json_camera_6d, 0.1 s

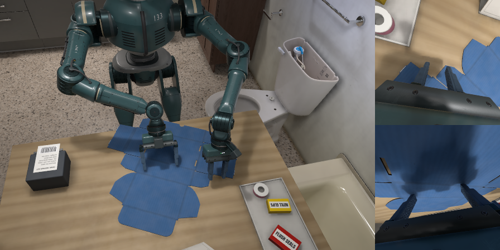R -102 148 1065, 8 96 25, 98 -13 16, 110. L 106 181 1015, -5 91 41, -95 8 -29, 40. Base. Camera 924, 4 -65 -75
{"right": {"position": [-0.102, 0.148, 1.065], "rotation": [-0.190, -0.236, 0.953, 0.978, -0.128, 0.163], "gripper": 0.110}, "left": {"position": [0.106, 0.181, 1.015], "rotation": [0.295, 0.404, -0.866, -0.954, 0.076, -0.290], "gripper": 0.040}, "base": [0.000, 0.000, 0.000]}

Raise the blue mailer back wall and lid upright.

{"right": {"position": [-0.099, 0.147, 1.067], "rotation": [-0.222, -0.223, 0.949, 0.969, -0.163, 0.188], "gripper": 0.110}, "left": {"position": [0.106, 0.182, 1.015], "rotation": [0.295, 0.404, -0.866, -0.954, 0.076, -0.290], "gripper": 0.040}, "base": [0.000, 0.000, 0.000]}
